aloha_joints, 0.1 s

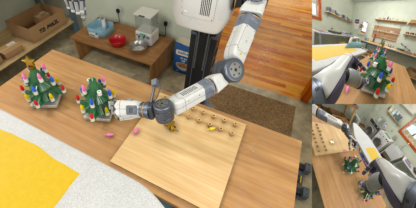R joints 70 83 -40 109 103 -83 -6, 460 -381 383, 0 0 -100, 83 56 0, 11, tips 15 29 124, 15 66 125, 7 44 75, -10 40 66, -21 39 60. L joints 57 3 -51 43 117 -51 -28, 648 -129 158, -37 -76 -53, -76 58 -30, 12, tips 15 -28 125, 15 -65 125, 6 -44 74, -10 -40 66, -21 -39 60. Torso joints 721. Base. Camera 1127 301 843, -59 -31 -74, -46 89 0
[1.001, 0.057, -0.892, 0.756, 2.038, -0.897, -0.481, 0.12, 0.015, -0.028, 0.125, 0.015, -0.065, 0.125, 0.006, -0.044, 0.074, -0.010, -0.040, 0.066, -0.021, -0.039, 0.060, 1.229, 1.448, -0.699, 1.899, 1.793, -1.443, -0.113, 0.11, 0.015, 0.029, 0.124, 0.015, 0.066, 0.125, 0.007, 0.044, 0.075, -0.010, 0.040, 0.066, -0.021, 0.039, 0.060, 0.721, 0.000, 0.000, 0.000]

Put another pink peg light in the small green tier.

[1.047, 0.046, -0.909, 0.684, 2.001, -0.986, -0.623, 0.12, 0.015, -0.028, 0.125, 0.015, -0.066, 0.125, 0.006, -0.043, 0.074, -0.010, -0.040, 0.065, -0.021, -0.039, 0.060, 1.229, 1.448, -0.699, 1.899, 1.794, -1.443, -0.113, 0.11, 0.015, 0.029, 0.124, 0.015, 0.065, 0.125, 0.006, 0.044, 0.075, -0.010, 0.040, 0.065, -0.021, 0.039, 0.059, 0.721, 0.000, 0.000, 0.000]
